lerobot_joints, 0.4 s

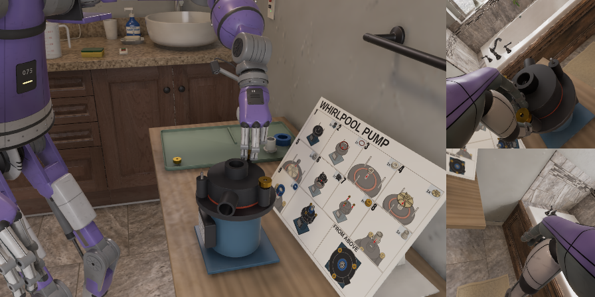R joints 16 27 25 130 36 -94 1, 392 -344 222, 0 0 -100, 100 0 0, 96, tips 15 -12 123, 21 106 124, 4 106 125, -13 107 122. L joints 114 45 -116 92 107 -31 -24, 534 130 204, 0 0 -100, -51 86 0, 22, tips 16 -27 124, 24 -64 125, 6 -64 125, -10 -43 56. Torso joints 470. Base. Camera 828 -571 596, -40 80 -45, 89 45 1
{"right_j1.pos": 16.3, "right_j2.pos": 27.2, "right_j3.pos": 24.6, "right_j4.pos": 130.3, "right_j5.pos": 36.1, "right_j6.pos": -94.1, "right_j7.pos": 0.8, "right_grip.pos": 100, "right_thumb_x.pos": 15.0, "right_thumb_y.pos": -12.0, "right_thumb_z.pos": 123.1, "right_index_x.pos": 21.1, "right_index_y.pos": 105.6, "right_index_z.pos": 124.2, "right_middle_x.pos": 4.0, "right_middle_y.pos": 106.3, "right_middle_z.pos": 125.3, "right_ring_x.pos": -12.5, "right_ring_y.pos": 106.7, "right_ring_z.pos": 121.6, "left_j1.pos": 114.0, "left_j2.pos": 45.2, "left_j3.pos": -116.1, "left_j4.pos": 91.9, "left_j5.pos": 106.8, "left_j6.pos": -30.7, "left_j7.pos": -24.0, "left_grip.pos": 23, "left_thumb_x.pos": 15.7, "left_thumb_y.pos": -27.1, "left_thumb_z.pos": 124.4, "left_index_x.pos": 24.2, "left_index_y.pos": -64.3, "left_index_z.pos": 124.9, "left_middle_x.pos": 5.7, "left_middle_y.pos": -63.6, "left_middle_z.pos": 125.1, "left_ring_x.pos": -10.2, "left_ring_y.pos": -43.1, "left_ring_z.pos": 55.6, "t1.pos": 469.9, "forward.pos": 0.0, "left.pos": 0.0, "turn_left.pos": 0.0}

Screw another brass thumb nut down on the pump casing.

{"right_j1.pos": 16.6, "right_j2.pos": 27.4, "right_j3.pos": 24.6, "right_j4.pos": 130.5, "right_j5.pos": 36.2, "right_j6.pos": -94.4, "right_j7.pos": 1.0, "right_grip.pos": 100, "right_thumb_x.pos": 14.9, "right_thumb_y.pos": -12.0, "right_thumb_z.pos": 123.1, "right_index_x.pos": 21.1, "right_index_y.pos": 105.6, "right_index_z.pos": 124.3, "right_middle_x.pos": 3.9, "right_middle_y.pos": 106.3, "right_middle_z.pos": 125.3, "right_ring_x.pos": -12.6, "right_ring_y.pos": 106.7, "right_ring_z.pos": 121.6, "left_j1.pos": 117.5, "left_j2.pos": 45.7, "left_j3.pos": -120.2, "left_j4.pos": 102.3, "left_j5.pos": 64.7, "left_j6.pos": -31.5, "left_j7.pos": 38.4, "left_grip.pos": 30, "left_thumb_x.pos": 15.7, "left_thumb_y.pos": -24.1, "left_thumb_z.pos": 124.3, "left_index_x.pos": 24.1, "left_index_y.pos": -68.6, "left_index_z.pos": 124.9, "left_middle_x.pos": 5.8, "left_middle_y.pos": -67.6, "left_middle_z.pos": 125.1, "left_ring_x.pos": -10.2, "left_ring_y.pos": -41.1, "left_ring_z.pos": 59.6, "t1.pos": 468.6, "forward.pos": 0.0, "left.pos": 0.1, "turn_left.pos": 0.0}
